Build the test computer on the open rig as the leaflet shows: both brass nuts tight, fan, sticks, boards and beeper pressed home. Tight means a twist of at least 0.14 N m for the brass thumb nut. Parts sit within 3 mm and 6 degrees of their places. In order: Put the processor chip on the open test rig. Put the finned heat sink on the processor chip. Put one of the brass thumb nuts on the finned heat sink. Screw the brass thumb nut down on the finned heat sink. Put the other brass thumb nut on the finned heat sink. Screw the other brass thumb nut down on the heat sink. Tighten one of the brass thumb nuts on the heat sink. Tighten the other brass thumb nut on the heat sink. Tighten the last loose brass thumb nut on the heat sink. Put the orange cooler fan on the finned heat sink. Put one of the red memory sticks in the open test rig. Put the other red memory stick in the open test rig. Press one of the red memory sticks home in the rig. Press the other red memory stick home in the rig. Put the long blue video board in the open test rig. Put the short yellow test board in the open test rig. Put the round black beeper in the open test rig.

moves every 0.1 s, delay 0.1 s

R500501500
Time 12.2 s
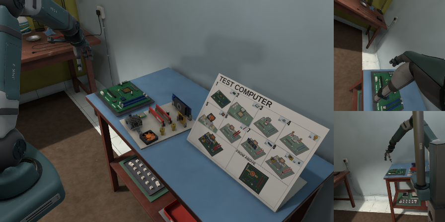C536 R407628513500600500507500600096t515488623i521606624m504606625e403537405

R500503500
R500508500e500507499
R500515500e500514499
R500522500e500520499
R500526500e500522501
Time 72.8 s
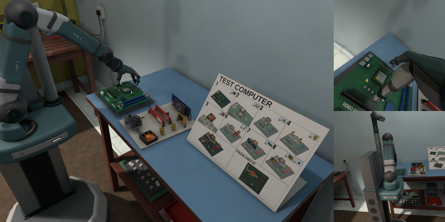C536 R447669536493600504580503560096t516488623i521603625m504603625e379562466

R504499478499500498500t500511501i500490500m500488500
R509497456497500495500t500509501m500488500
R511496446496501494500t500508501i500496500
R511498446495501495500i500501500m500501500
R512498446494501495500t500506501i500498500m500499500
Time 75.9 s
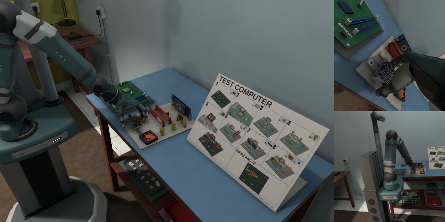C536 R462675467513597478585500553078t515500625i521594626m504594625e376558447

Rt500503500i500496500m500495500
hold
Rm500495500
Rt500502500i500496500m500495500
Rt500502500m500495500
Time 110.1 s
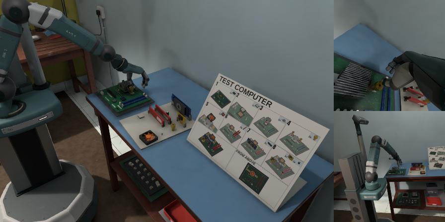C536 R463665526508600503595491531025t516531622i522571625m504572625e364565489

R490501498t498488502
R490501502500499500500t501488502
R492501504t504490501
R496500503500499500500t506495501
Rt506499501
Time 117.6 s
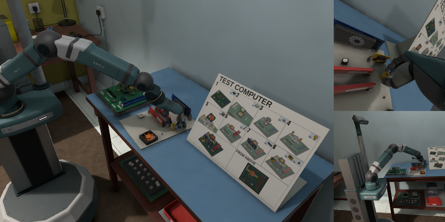C536 R505673460499600499599500490016t515531625i522564626m504561625e394589469

Rt500503499i499498499m500499499
Rt501509498i499496499m500499499
Rt501514496i500493498m500498498
Rt500510497i500494498
Rt500509497i500492498
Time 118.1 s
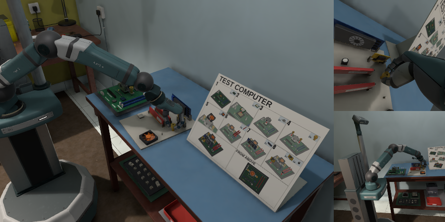C536 R505673460499600499599500490013t516533624i521563626m504559625e394589469

Rm501497499
Rt501510497
hold
hold
R499493500t501511497i499492497
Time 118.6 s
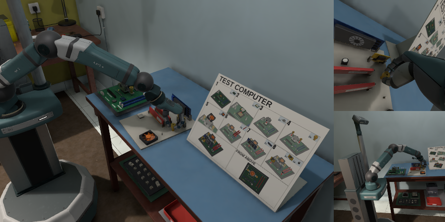C536 R505673460499600499599500490013t515533624i521563626m504559625e394589469

R499485500m500496499
R500487500
R500496500t501512497
Rt501513496i500491497
hold
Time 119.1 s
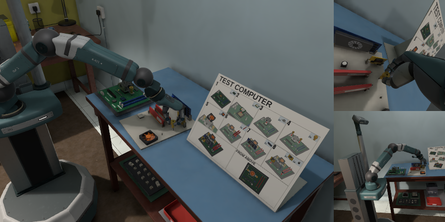C536 R505669460499600499599500490013t515533624i521562625m504558625e393588469

R500496500m500496498
R500477500
R498457502
R490451512500498499500
R481459524500496499500
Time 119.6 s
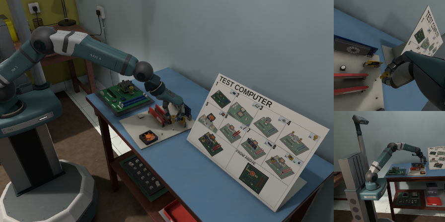C536 R505659460500600499599500490012t515533624i522562625m504558625e391585470

R473476536500494500500
R467492543500493500500
R465500546500492500500
R464500547500492501500
R465500547500492501500
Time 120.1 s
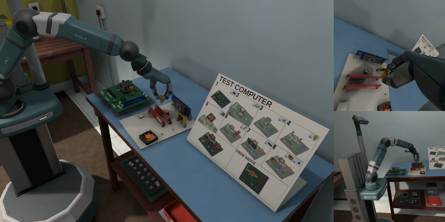C536 R491648478501600498600499501012t515533624i522562625m504558625e376571476

R465501547500491500500
R465501547500491500500
R465501548500491501500
R465501548500490501500
R465501548500490500500
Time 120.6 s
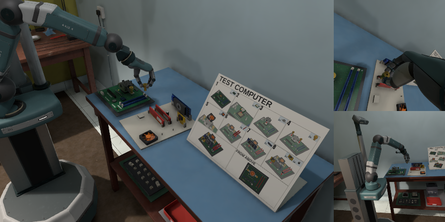C536 R472648503501600498599499517012t515533624i522562625m504558625e363563483

R464501548500489500500
R464501549500489500500
R464501549501489501500
R464501548501489501500
R465502547500488500500
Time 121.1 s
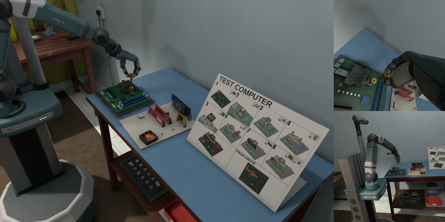C536 R454648527502600499593499536012t515533624i522562625m504558625e352559486

R467506545500489500500
R473516537501491500500
R481526526500494500500
R490532515500497501500
R496531507t502513496
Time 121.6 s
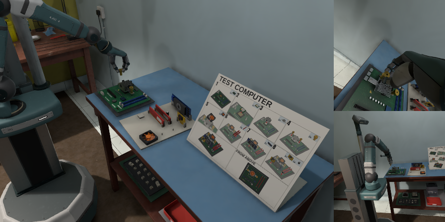C536 R439654546502600499585499552012t515533624i522562625m504558625e349559490

R498521502
hold
R500501500500500499500
hold
hold
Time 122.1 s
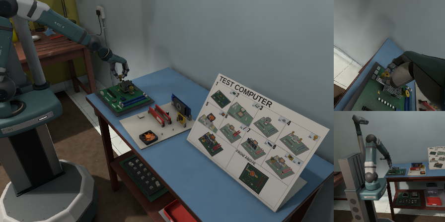C536 R438662548502600499585499553012t515533624i522563625m504558625e352560493

R500503500501501500500
R501506499501502501500
R501507499
R500506500
R499505500
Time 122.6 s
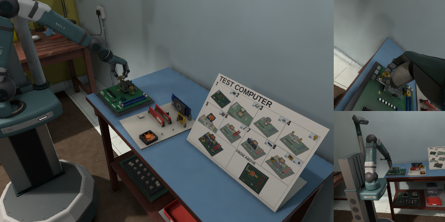C536 R438664548501600500586499552012t515533624i522563625m504558625e353561493

R500505500
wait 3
Rt502510497i499493498m500498499
Rt501503499i500498499m500499499
Rt500499500i500501500m500501500
Rt500497500i500503500m500503500
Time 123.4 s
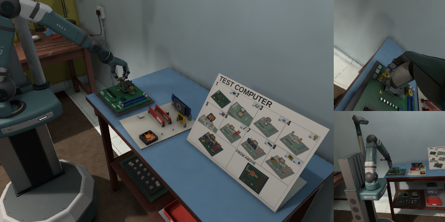C536 R438666548501600500586499552014t515531624i522563625m504558625e354561494

Rt500496500i500505500m500505500
Rt500491500i500510500m500513500
Ri500506500
Rt500495500m500507500
hold
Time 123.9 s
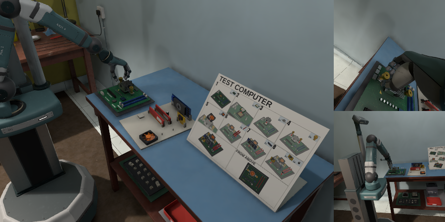C536 R438665548501600500586499552034t515522624i522571625m504571625e354561494

Ri499500500
R500501500501500499500
R502499500502501497500
R504496501504501495500
R506496503503501496500
R506498504502500498500
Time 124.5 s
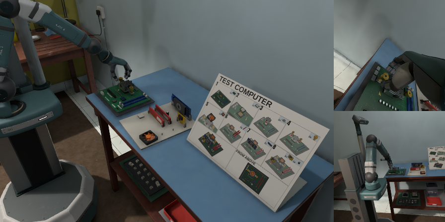C536 R439665548505600503586494551035t515522624i521571625m504571625e353561493

R504501507501499499500
R502502509t501502500
R502502509500498500500t502505499
R504502509t503508499
R507502507t503511499
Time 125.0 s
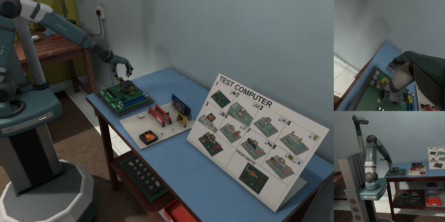C536 R441664551507600504585492552042t513515625i521571625m504571625e355561494

R510502505t503514499
R511502501500501499500t500517498
R512501498t497519498
R510500493500502499500t492517498
R507499490500502499500t490516498
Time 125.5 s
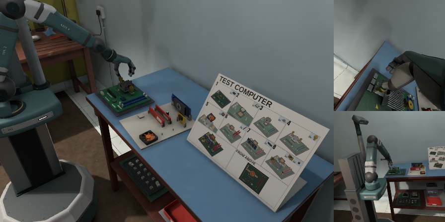C536 R444664553507600504586492551038t526518625i521571625m504571625e357563496

R505497487500502499500t485514498
R500496486t482509498
R492498488t480500500
R486503495t489494500
R488505504500498500500t499490502
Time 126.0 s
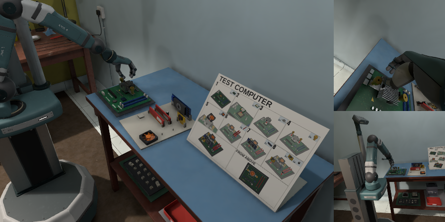C536 R445663546508600504587491548022t514534622i521571625m504571625e355561493

R491503511500497500500t503490502
R494502513t506492502
R497503512500498501500t508494501
R501504511t509498501
R504503509500499500500
